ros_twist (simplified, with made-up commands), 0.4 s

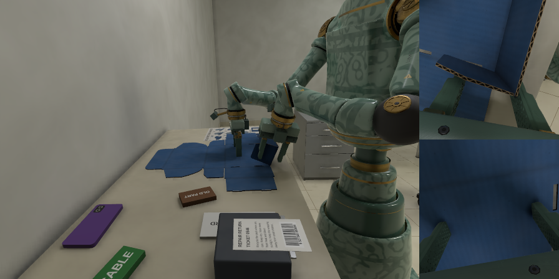R 487 -38 15, 0 0 -100, 1 -100 0, 100. L 394 123 40, 22 -21 -95, -97 4 -23, 53. Base. Camera 549 874 349, 5 -95 -30, -100 -2 -7

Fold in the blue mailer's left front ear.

right_twist: {linear: {x: 0.001, y: 0.000, z: 0.022}, angular: {x: 0.00, y: 0.00, z: 0.00}}
right_gripper: {position: 0.100}
left_twist: {linear: {x: 0.010, y: -0.112, z: 0.008}, angular: {x: 0.02, y: 0.51, z: 0.01}}
left_gripper: {position: 0.018}
cmd_vel: {linear: {x: 0.000, y: 0.000}, angular: {z: 0.000}}
